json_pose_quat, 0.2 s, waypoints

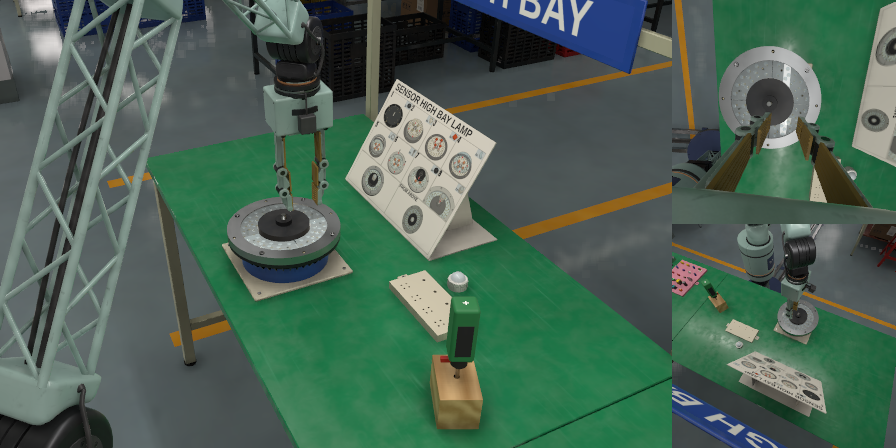R 573 -571 178, 0 -1 -100, -7 -100 1, 52. Camera -592 -102 913, 76 -36 -54, -43 -90 -1
{"arm": {"position": [0.573, -0.571, 0.178], "rotation": [0.005, 0.999, -0.034, 0.003], "gripper": 0.052}}

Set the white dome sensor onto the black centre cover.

{"arm": {"position": [0.532, -0.620, 0.164], "rotation": [0.003, 0.998, 0.065, -0.001], "gripper": 0.055}}
